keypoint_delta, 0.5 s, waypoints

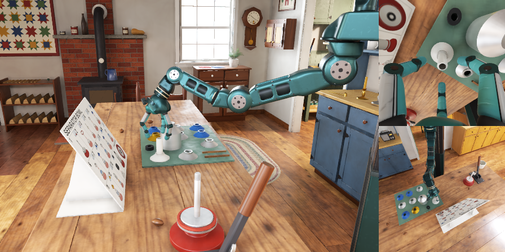R -121 405 1156, 0 100 0, 96 0 27, 74, tips 0 -45 153, 39 23 152, -39 23 153. Base. Camera 525, 0 31 95, 100 0 0

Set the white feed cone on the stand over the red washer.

R500555501545501512458500488t500525500i481489500m521488500 B500500500
